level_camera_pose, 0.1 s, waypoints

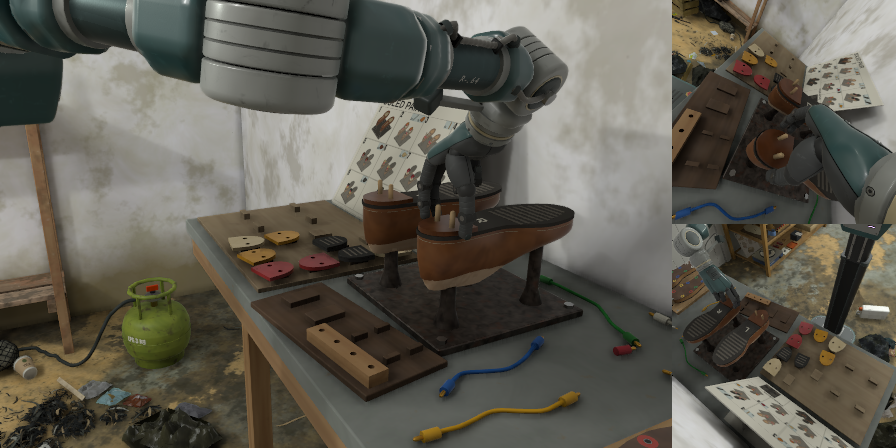R 147 236 725, 0 100 0, -34 0 94, 71, tips 14 4 125, 24 90 126, 6 90 126, -10 41 60, -22 41 54. Base. Camera 1226, 0 32 95, 100 0 0
R537559431500600500466500594071t500500500i500500500m500500500r500500500l500500500 B500500500

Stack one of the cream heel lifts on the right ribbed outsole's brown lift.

R537559431500600500466500594072r500500503l501498503
